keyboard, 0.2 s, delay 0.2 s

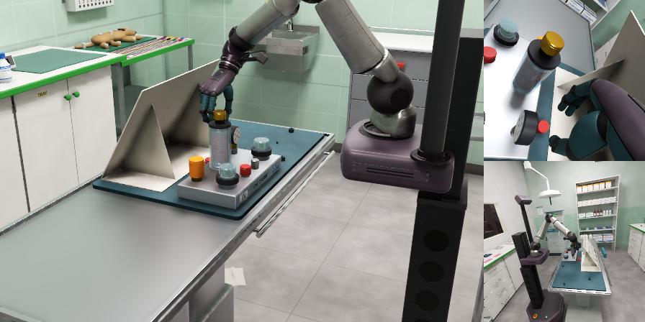R -62 484 1519, 1 100 0, -69 1 -73, 38, tips 15 20 124, 23 73 125, 7 73 125, -10 40 66, -21 39 59. Base. Camera 635, 0 37 93, 100 0 0

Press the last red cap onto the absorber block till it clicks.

> a2 f22 s1 q2 x1
